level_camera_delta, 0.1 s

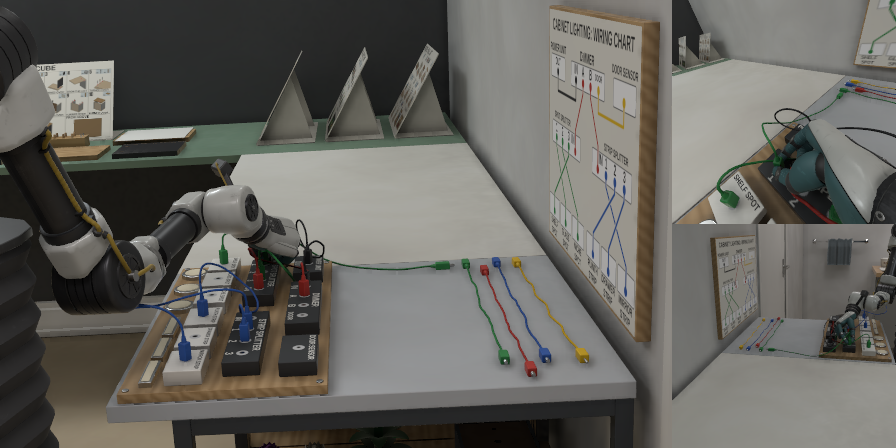R -153 490 1672, -30 73 62, 90 0 44, 0, tips 16 36 124, 16 58 126, 7 45 63, -10 43 56, -22 41 51. Base. Camera 1363, -1 25 97, 100 6 0

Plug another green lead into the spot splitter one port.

R500499501499500501499t500504497i501496497m500499505r500499504l501499504 B500500500
